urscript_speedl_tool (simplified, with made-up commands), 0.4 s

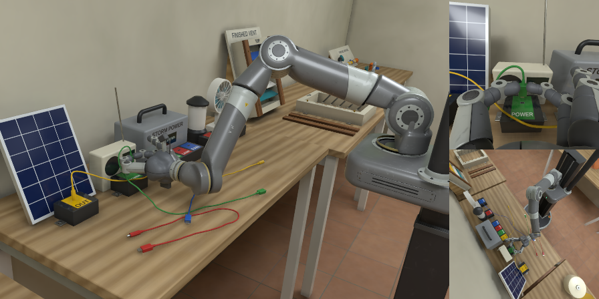R -240 537 1221, -84 7 54, 54 -1 84, 10, tips 0 -19 157, 30 99 175, 0 14 160, -30 94 176. Base. Camera 646, 3 37 93, 100 -9 0

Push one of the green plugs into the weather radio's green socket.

speedl(in_tool([-0.057, 0.002, 0.026, -0.06, -0.01, 0.00]), a=5)
rq_move(255)
set_thumb([0.000, 0.000, 0.000])
set_index([0.000, 0.000, 0.000])
set_middle([0.000, 0.000, 0.000])
set_ring([0.000, 0.000, 0.000])
set_base([0.000, 0.000, 0.000])
